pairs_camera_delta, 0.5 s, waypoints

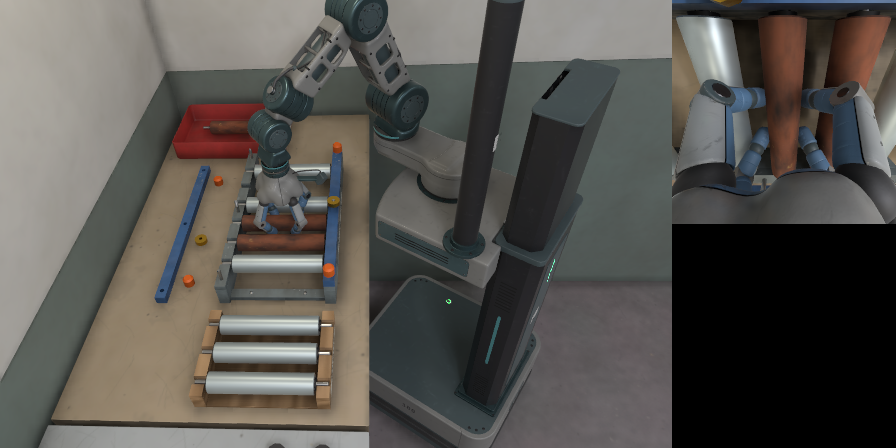R -121 -5 1254, 5 71 71, -74 51 -45, 55, tips 0 -38 156, 36 0 157, 0 36 157, -37 0 157. Base. Camera 933, -5 -70 -71

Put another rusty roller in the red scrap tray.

position x=-8 y=-14 z=-14 rotation rx=+0.5 ry=-5.5 rz=+5.6 grip=-15 thumb thumb_x=+0 thumb_y=+22 thumb_z=-9 index index_x=-36 index_y=+0 index_z=-18 middle middle_x=+0 middle_y=-35 middle_z=-18 ring ring_x=+36 ring_y=+0 ring_z=-18 | base forward=+0 left=+0 turn_left=+0.0
